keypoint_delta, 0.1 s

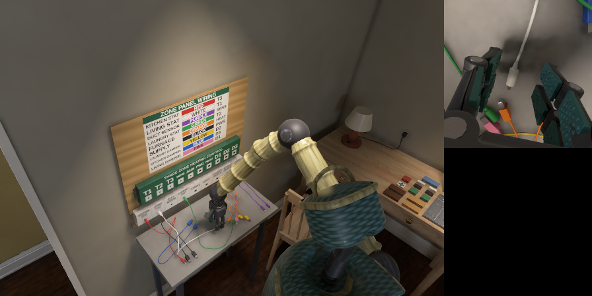R 35 1280 975, 0 100 2, -53 -1 85, 49. Camera 1332, 3 63 78, 100 -5 0

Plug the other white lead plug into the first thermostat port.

R499511497488498523516500476
